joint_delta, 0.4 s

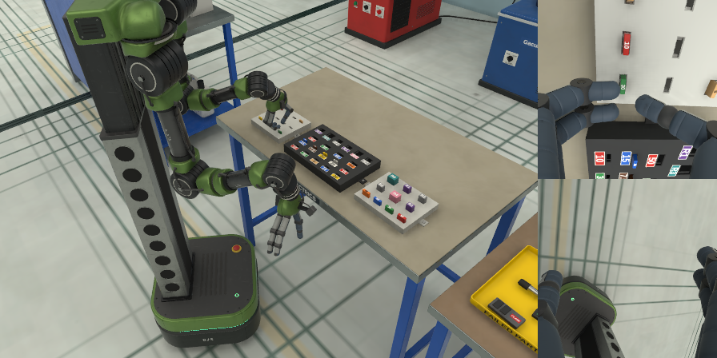R joints 31 -2 122 14 -110 98, 379 -446 78, -14 -44 -89, -57 -70 43, 126, tips 0 -75 146, 12 74 147, -12 74 147. L joints -21 -15 128 -35 -85 -131, 403 170 58, 6 4 -100, 83 55 7, 13, tips 0 16 129, 12 -15 130, -12 -14 130. Torso joints 685. Base. Camera 344 -1299 1080, 0 75 -66, 100 -6 -7

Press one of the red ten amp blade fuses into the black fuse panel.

R499500498499501500500i500500500m500500500 L554431507520578492501t500500500i500500500m500500500 B500500500
